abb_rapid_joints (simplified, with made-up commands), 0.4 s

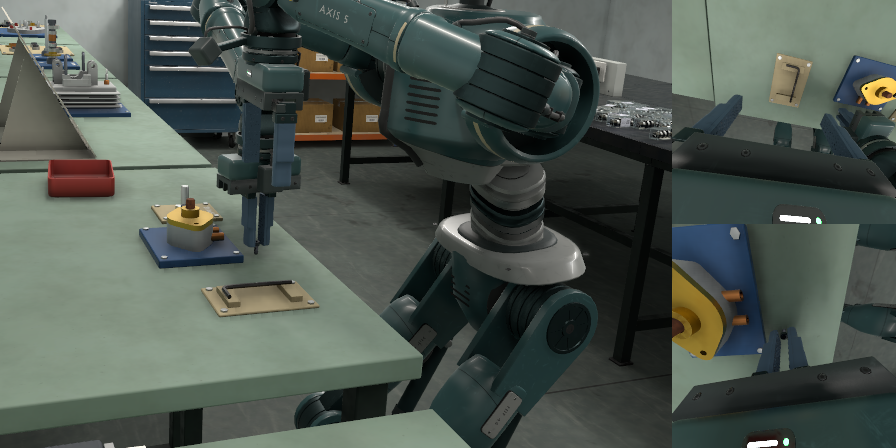R joints 106 7 -111 103 -78 69 -8, 364 32 27, 0 0 -100, -99 -17 0, 12. L joints 104 51 -84 109 104 -103 60, 416 215 180, 0 0 -100, 0 -100 0, 110. Torso joints 338. Base. Camera 735 1183 417, -38 -88 -29, -92 38 7
T_ROB_R: MoveAbsJ [105.5,7.3,-110.7,103.5,-78.4,68.8,-8.4], v10, fine, tool0;
T_ROB_R: g_MoveTo 11.9;
T_ROB_L: MoveAbsJ [103.8,51.1,-83.7,109.0,104.0,-103.1,59.8], v10, fine, tool0;
T_ROB_L: g_MoveTo 110.0;
Set_torso [338.1];
Set_base [0.0,0.0,0.0];

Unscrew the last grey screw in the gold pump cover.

T_ROB_R: MoveAbsJ [105.9,7.4,-110.3,103.7,-78.0,69.1,-8.4], v10, fine, tool0;
T_ROB_R: g_MoveTo 23.7;
Set_base [-0.1,-0.1,0.0];
